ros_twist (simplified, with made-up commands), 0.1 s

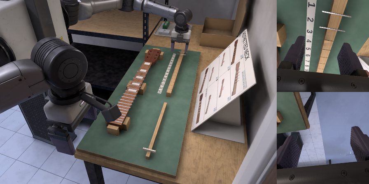R 380 -300 274, 0 0 -100, 0 -100 0, 94. L 507 517 88, -1 0 -100, 100 -2 -1, 62. Base. Camera 606 -572 638, -23 75 -62, 96 29 -1

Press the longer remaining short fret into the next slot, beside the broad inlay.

right_twist: {linear: {x: 0.000, y: 0.000, z: 0.000}, angular: {x: 0.00, y: 0.00, z: 0.00}}
right_gripper: {position: 0.094}
left_twist: {linear: {x: 0.026, y: 0.048, z: -0.084}, angular: {x: 0.00, y: 0.00, z: 0.00}}
left_gripper: {position: 0.062}
cmd_vel: {linear: {x: 0.000, y: 0.000}, angular: {z: 0.00}}
